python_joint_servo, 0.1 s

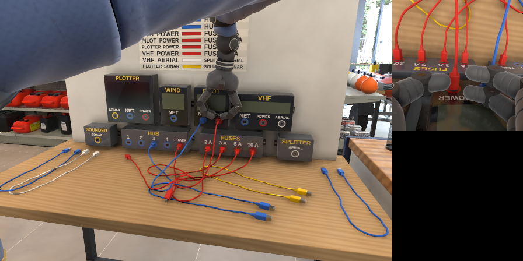R joints 116 44 -120 89 -69 20 41, 882 -343 170, 10 13 -99, -9 99 13, 18, tips 0 -21 158, 15 20 160, -15 19 160. Torso joints 652. Base. Camera -103 -538 413, 93 26 -28, 27 -96 0
arm.servo_j([2.022, 0.760, -2.087, 1.549, -1.205, 0.344, 0.708])
arm.gripper.move(0.018)
arm.move_thumb(0.000, -0.021, 0.158)
arm.move_index(0.015, 0.020, 0.160)
arm.move_middle(-0.015, 0.019, 0.160)
torso.move(0.652)
base.move(0.000, 0.000, 0.000)

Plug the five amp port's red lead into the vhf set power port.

arm.servo_j([2.048, 0.755, -2.067, 1.618, -1.233, 0.345, 0.714])
arm.move_thumb(0.000, -0.021, 0.159)
